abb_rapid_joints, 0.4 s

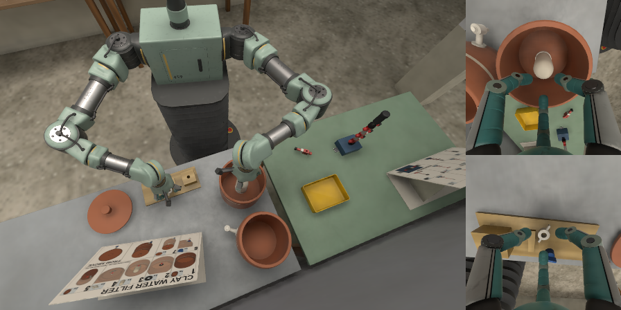R joints 85 33 -104 101 -124 88 -36, 488 -154 61, 0 0 -100, -19 -98 0, 46, tips 0 -31 147, 27 15 147, -27 16 147. L joints 97 34 -95 98 -120 109 -121, 514 169 206, -1 2 -100, -86 -52 0, 42, tips 0 29 147, 24 -15 146, -25 -14 146. Torso joints 331. Base. Camera 746 76 1008, -38 7 -92, 13 99 3
T_ROB_R: MoveAbsJ [84.9,33.3,-104.1,100.8,-123.8,88.1,-35.9], vmax, fine, tool0;
T_ROB_R: g_MoveTo 46.2;
T_ROB_R: Set_thumb [0.0,-31.1,146.6];
T_ROB_R: Set_index [26.8,15.5,146.9];
T_ROB_R: Set_middle [-26.9,15.9,146.9];
T_ROB_L: MoveAbsJ [96.6,34.4,-94.5,97.5,-119.8,108.7,-120.8], vmax, fine, tool0;
T_ROB_L: g_MoveTo 41.7;
T_ROB_L: Set_thumb [0.0,29.2,146.7];
T_ROB_L: Set_index [24.5,-14.6,146.2];
T_ROB_L: Set_middle [-25.0,-14.1,146.5];
Set_torso [330.7];
Set_base [0.0,0.0,0.0];

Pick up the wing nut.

T_ROB_R: MoveAbsJ [84.3,33.6,-104.3,100.5,-124.1,87.5,-36.1], vmax, fine, tool0;
T_ROB_R: g_MoveTo 46.3;
T_ROB_R: Set_index [26.9,15.6,146.8];
T_ROB_R: Set_middle [-26.2,15.3,147.0];
T_ROB_L: g_MoveTo 42.1;
T_ROB_L: Set_thumb [0.0,28.6,146.1];
T_ROB_L: Set_index [24.8,-14.9,146.3];
T_ROB_L: Set_middle [-25.4,-14.2,146.6];
